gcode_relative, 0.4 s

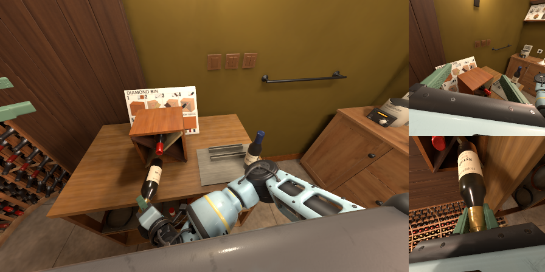R 336 173 113, 77 58 -27, -15 -25 -96, 30. L 437 343 484, 73 -68 -11, -68 -71 -18, 110. Base. Camera 112 -12 616, 72 -11 -68, -15 -99 0

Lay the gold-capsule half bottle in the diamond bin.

T1 G91 G1 X9.3 Y18.4 Z-4.5 A-3.8 B-7.1 C3.8 S1.2
